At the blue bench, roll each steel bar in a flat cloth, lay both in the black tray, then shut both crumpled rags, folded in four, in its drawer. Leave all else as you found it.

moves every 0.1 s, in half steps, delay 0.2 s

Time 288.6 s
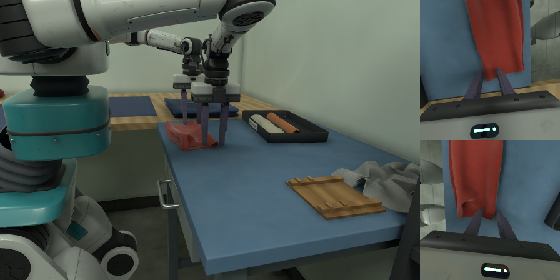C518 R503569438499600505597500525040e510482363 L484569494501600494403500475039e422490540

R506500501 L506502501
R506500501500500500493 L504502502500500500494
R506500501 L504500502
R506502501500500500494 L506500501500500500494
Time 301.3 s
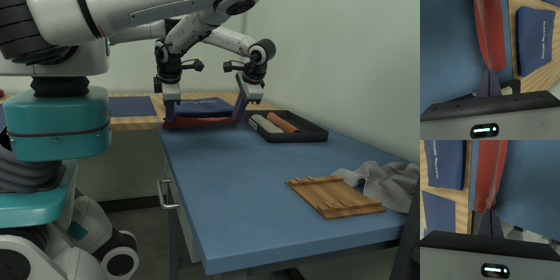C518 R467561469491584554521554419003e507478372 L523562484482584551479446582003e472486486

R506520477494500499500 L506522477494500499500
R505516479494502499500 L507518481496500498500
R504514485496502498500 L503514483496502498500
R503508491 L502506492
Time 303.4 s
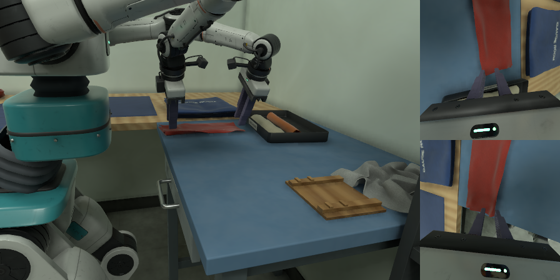C518 R471557457491590543530544415028e507470363 L526557477481590539470457585029e472484485

R505476482493490500500 L502476499494492499500
R501492494497496499503
hold
hold
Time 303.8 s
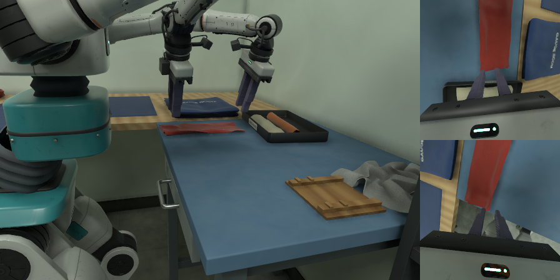C518 R473549451489593536539538416028e506468359 L526549477480593532462463585029e471482486

hold
R501500502500500500503
hold
R500500500
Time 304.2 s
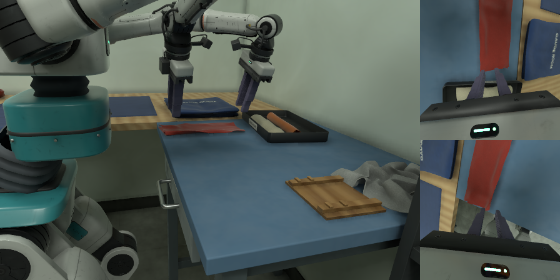C518 R473549452489593536539537416031e506468359 L526549477480593532462463585029e472482486

hold
hold
R519496489499502498500 L502496513498500497497e493488514
R539488476495502496500 L503492529494500492491
R555482468494502494500 L504488541493500490500
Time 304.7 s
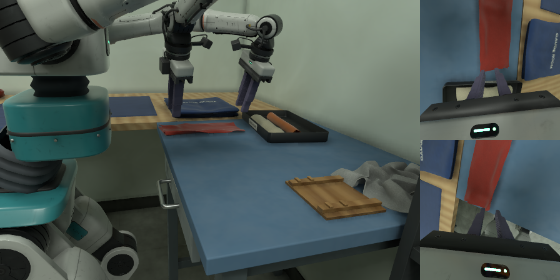C518 R476548450490593536539536415031e506468358 L527549478482593531461464585029e471481487

R561480466493504493503 L505486547494502487485
R569480459493504493500 L504486553493502486500
R574478455492504491500e493488461 L504484555493502486495
R578476455489504491500e491486462 L505484557493502486500
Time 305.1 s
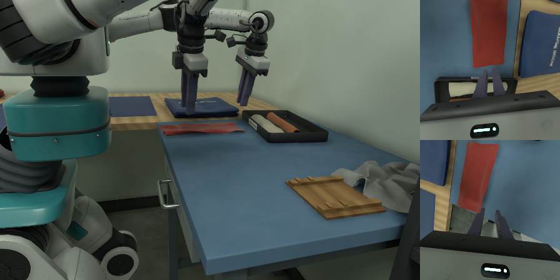C518 R487545443495595532538531413031e506467349 L527546488490596527460472587014e465477499

R580478454489504491504e492490467 L506486559492504484493
R581480452492506491500e494494466 L509488559490504485500
R583484451492506491500 L509490557491504487500
R582488450491504490500 L509492552494504487500
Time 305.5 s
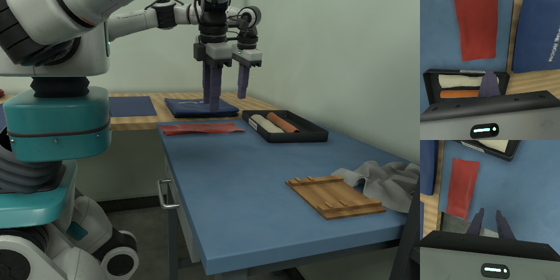C518 R504540433502597525537523410035e505465341 L529543500502598520459482589000e457475512

R579494452492504488500 L509496549495504489500
R579498452493506490500 L512500547496506491500
R581502448493506490500 L516506545496506491500
R583508444494506487500 L519512545496508491500
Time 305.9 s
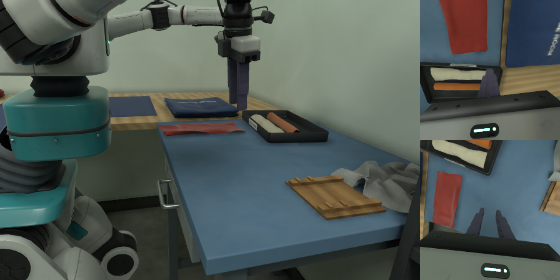C518 R522538422510598520535515408035e504466335 L531542511511598516461489592000e451476519

R587512444495506486500 L519516545494508492500
R591514441494508487500 L520520544494508492500
R591514441494508487503e497508481 L525524544497508492500
R586516442495506486500e497508481 L524524542499508491500
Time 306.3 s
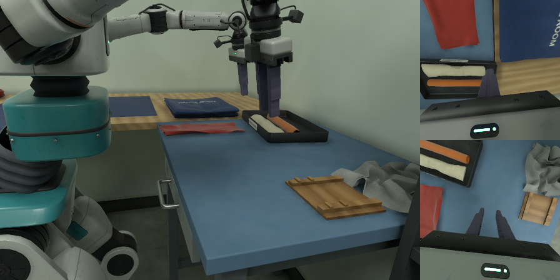C518 R541540409519597515532508406035e503469329 L535546521518598511466496594000e449480523

R583514444495506486500e498512482 L521522539497508492500
R574516448497506488500e500514486 L520520537498508494500
R566514455498506489500 L518522531498508494500
R553510464497504492500 L514516524498506494500
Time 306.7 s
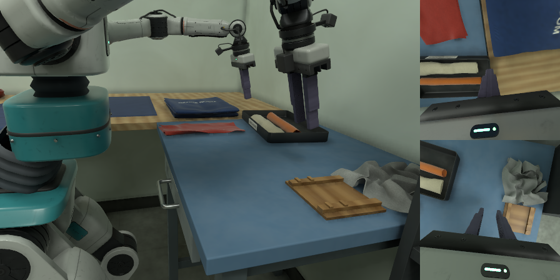C518 R559544397528595511528503404038e503472325 L540551530524597508472499596000e449485524

R540506473497504492500 L511512519499504496500
R522504485 L507506510
R508502494
hold
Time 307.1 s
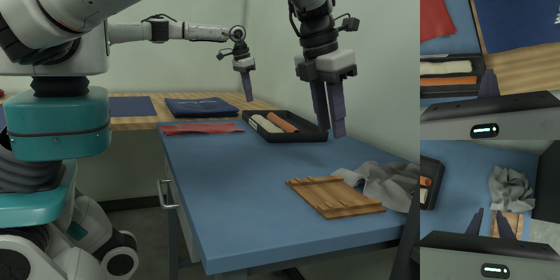C518 R567545391533594509525500403038e503473324 L542553534527596506476501597000e450488524

hold
hold
hold
L501516502
L501534502
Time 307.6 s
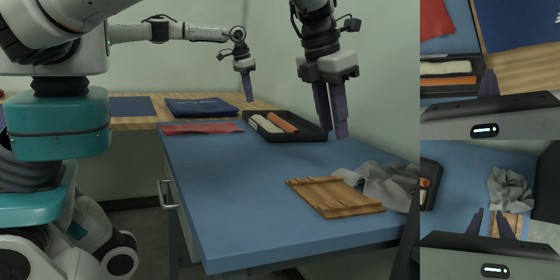C518 R568545391533594509525500403038e503473324 L543553534527596506475500597000e450487524

L502546499
L502548499
L503542501
L501532502
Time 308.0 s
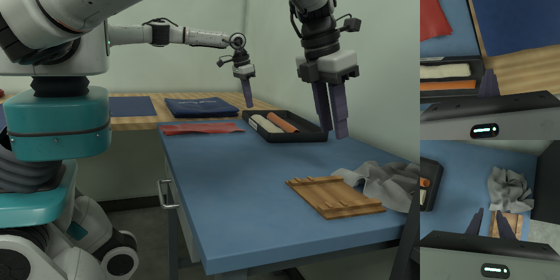C518 R568545391533594509525500403038e503473324 L543563534527596506475500597000e450492524

L499516496
L499508491
L499502488
L500502486
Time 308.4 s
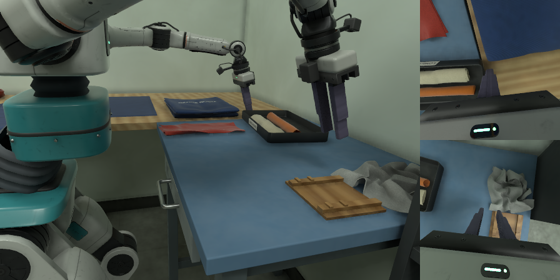C518 R568545391533594509525500403038e503473324 L543567533527596507475500597000e450494524

L500500486
L499500481
L498500482
L497500481
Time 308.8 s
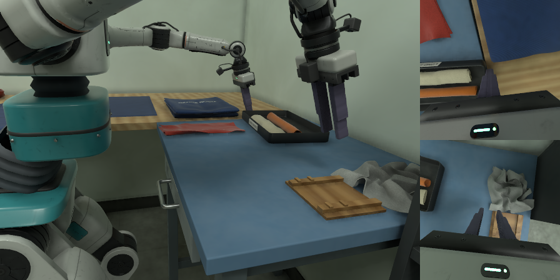C518 R568545391533594509525500403038e503473324 L543567530527596507475500597000e450493524

L497500481
L497500481
L498500482
L498500482
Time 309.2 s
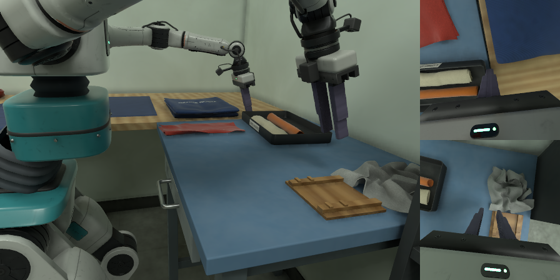C518 R568545391533594509525500403038e503473324 L542567526527596507475500597000e449493524

L498500482
L497500485e502492499
L498500487e499488498
L498500489e500496500
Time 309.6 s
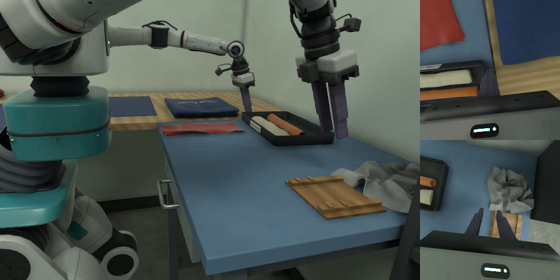C518 R568545391533594509525500403038e503473324 L541567524527596507475500597000e449492525

L500500493
hold
hold
hold
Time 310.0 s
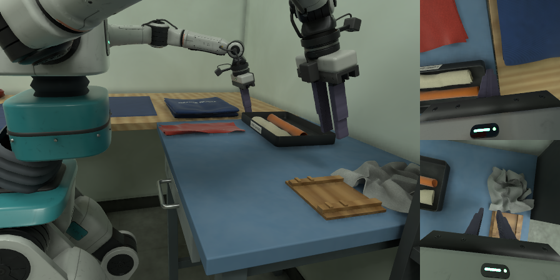C518 R568545391533594509525500403038e503473324 L541567523527596507475500597000e449491525

R501496494497492499500 L499484506497496499500
R503490491494486499500 L497468514497492499500
R504486488494482499500 L496458512497490499500
R503486486493478500500 L498456504494490499510
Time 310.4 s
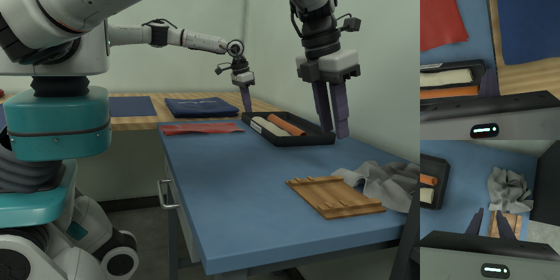C518 R568544390533594508532497405038e503473323 L541562524527596506472502596000e448490525

R503488483493478500500 L495452496494488499507
R502488482492478498500 L494450492493488497509
R502488482490476499500 L492452488492488498500
R503488483491476501500 L492456488490486499500
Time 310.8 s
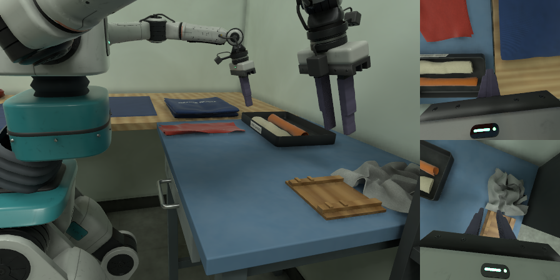C518 R569542387532594509545492411038e502473321 L540553523528596505465506593008e446486526

R503490483491478501500 L494464487490486499506
R502490482491478501500 L494472484489486498508
R503492483493478500500 L494480480489484498500
R502494484493480500500 L496484476487482499500
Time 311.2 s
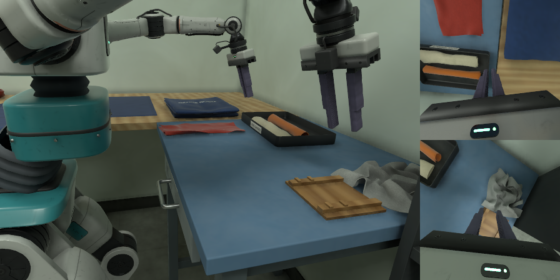C518 R569539383530595508561487422038e501473320 L538545520529596500455513588012e444483527

R502494484493480500500 L500486468487482499500
R503492486493480500500 L500488461487480499504
R503494486493478500500 L502488453486480497500
R502494484494480502500 L503488447483480497500e499490498
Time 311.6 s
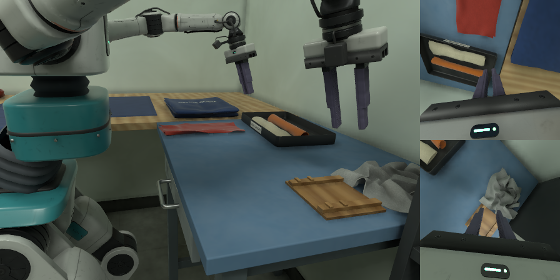C518 R570538380529595507572483433038e501473318 L538542514530595495443522579016e444482527

R503494483496480501500 L504490445483478497500
R504494485494480499500e494492494 L505490439484478498504
R503496486493480500500e495494496 L505490432483478500500
R501496487493480500500 L506492431482476498500
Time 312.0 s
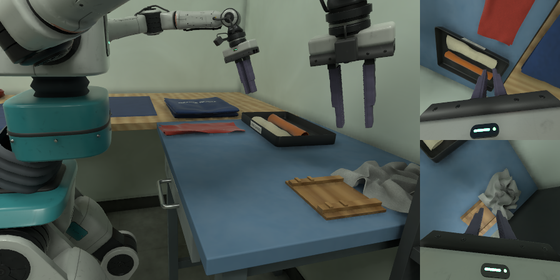C518 R570537376528596507582481446038e500473317 L539540501533594490432531566020e444480527

R502496484493480500500 L508492430482476498500
R503494486494482499500 L507492425480476499504
R503496486496482501500 L509492424480476499500
R501496487496482501500 L509494424480476499500
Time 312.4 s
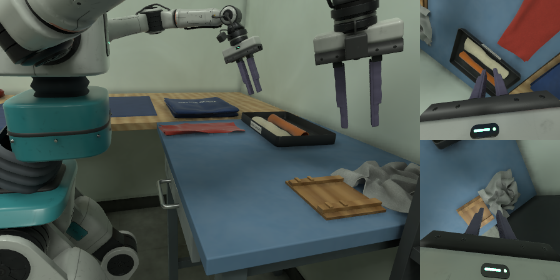C518 R571535373527596507589478460038e499473316 L540538486537592483422540547024e446479525

R502498489496482501500 L509494424480478499500
R502496489494484499500 L509496424480478499503
R502498489494484499500 L511496427480478499500e517492482
R501498490496484501500 L512496429478478500500e518492480
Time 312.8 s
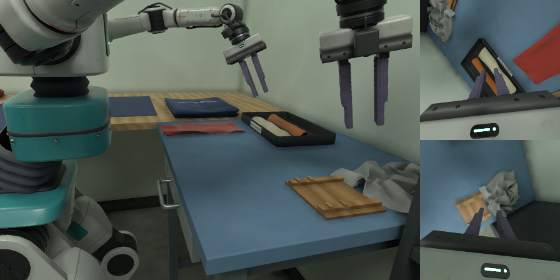C518 R571535371526596507593477473038e499474315 L542536469541588477415546527027e449479522

R501498490496486501500 L512496432479478502500
R502498492496486501500 L511498434479480502503
R500500493497486499500 L512498439481480501500
R501500494497488499500 L512498443481480501500
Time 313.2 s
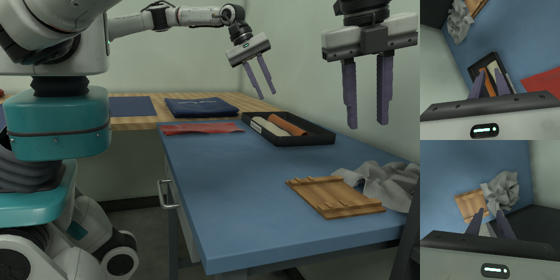C518 R571534368525597507596476484038e499474314 L545536454544585471412547505030e454478517

R501500494496490498500 L514500445482482502500
R499500496496490498500 L516504448482482502500
R499500496497488499500 L517506450481482503500
R501500494497488499500 L516508448481482503504
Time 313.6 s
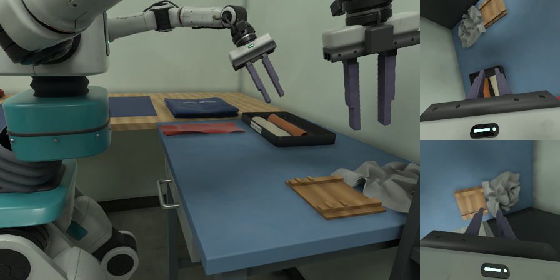C518 R571534367525597506597475493038e498474313 L548536442547581466412545486030e458478512

R501500494497490499500 L517512447479480502500
R499500496497490499500 L520514448479480502500e518504473
R499500496497490499500 L521516449479480505500
R499500496497490499500 L521516449479480505500
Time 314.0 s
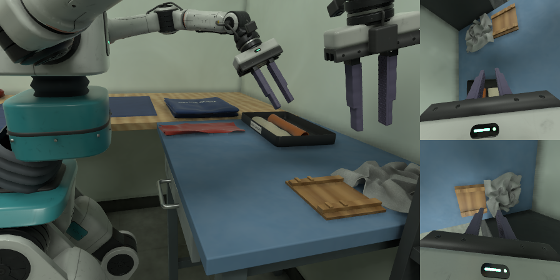C518 R571534366525597506597475502038e498475312 L552539431550577461414539467034e462480507

R501500497497490499500 L521520449479482505500
R499500498497490499500 L521520449479482502503
R499500496497492499500 L521520452479482502500
R499500496497492499500 L521520452479484505500
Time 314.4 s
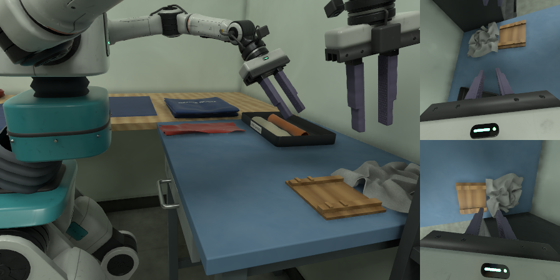C518 R571534365525597506596474510038e498475312 L557543420554573457419530449037e467483500

R501500497500492500500 L520522455480486506500
R501500497500492500500 L521522457481486503500
R499500496497492499500 L521520459482486502500
R498500497497494499500 L519520463483486504503
